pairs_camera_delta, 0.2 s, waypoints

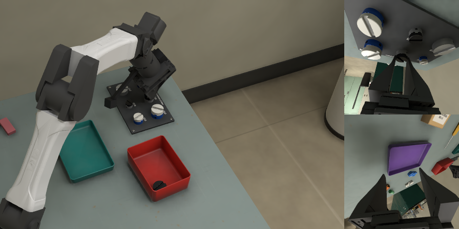R -10 436 994, -4 10 99, -64 -76 5, 75. L -63 -54 1513, 30 37 88, -59 -66 48, 24. Camera 1120, 6 -67 -74

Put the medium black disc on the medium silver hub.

R: position x=+0 y=+0 z=+0 | L: position x=+0 y=+0 z=+0 rotation rx=+0.0 ry=+0.1 rz=+0.1 grip=+21
